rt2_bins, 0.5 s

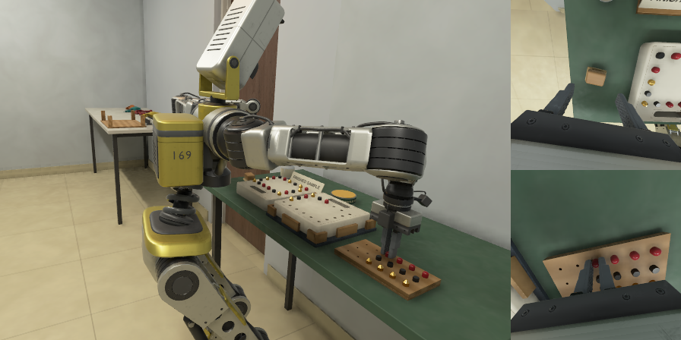R 419 -292 21, -1 0 -100, 19 -98 0, 12. L 303 436 109, 0 0 -100, 0 -100 0, 76. Base. Camera -187 -879 429, 35 90 -27, 93 -35 5

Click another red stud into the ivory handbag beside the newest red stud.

0 128 128 142 128 128 128 255 128 128 128 128 128 128 79 128 128 128
